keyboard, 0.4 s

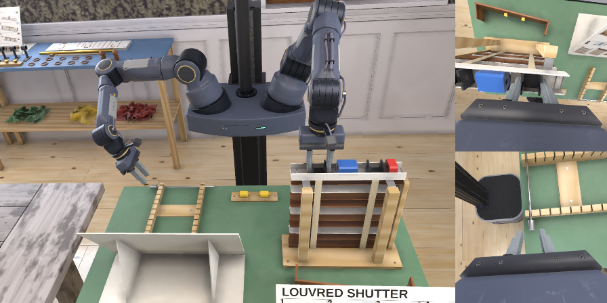R -382 955 1170, 47 88 -3, -6 0 -100, 34. L 201 691 853, 0 100 0, -100 0 7, 39. Base. Camera 1019, -4 59 81, 100 7 0

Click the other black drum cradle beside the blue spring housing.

L> f9 w1 x10
